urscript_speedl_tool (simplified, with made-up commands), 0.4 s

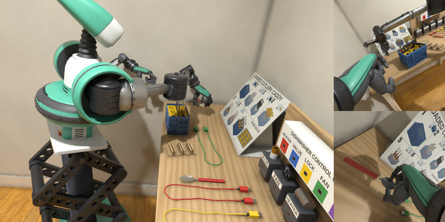R 234 524 1169, 0 100 -9, 100 0 -5, 16, tips 17 25 107, 17 67 108, 6 45 63, -10 42 56, -22 42 51. L -71 445 1215, 31 87 -38, -92 38 11, 19, tips 16 -23 107, 17 -71 108, 6 -43 74, -10 -41 66, -21 -40 59. Base. Camera 583, 3 43 90, 100 -7 0

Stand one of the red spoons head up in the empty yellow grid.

right: speedl(in_tool([0.004, -0.007, -0.059, -0.23, -0.10, -0.21]), a=5)
right: rq_move(253)
right: set_thumb([0.000, 0.000, 0.000])
right: set_index([0.000, 0.000, 0.000])
right: set_middle([0.000, 0.000, 0.000])
right: set_ring([0.000, 0.000, 0.000])
right: set_little([0.000, 0.000, 0.000])
left: speedl(in_tool([0.000, 0.000, 0.000, 0.00, 0.00, 0.00]), a=5)
left: rq_move(203)
left: set_thumb([0.000, 0.000, 0.000])
left: set_index([0.000, 0.000, 0.000])
left: set_middle([0.000, 0.000, 0.000])
left: set_ring([0.000, 0.000, 0.000])
left: set_little([0.000, 0.000, 0.000])
set_base([0.000, 0.000, 0.000])
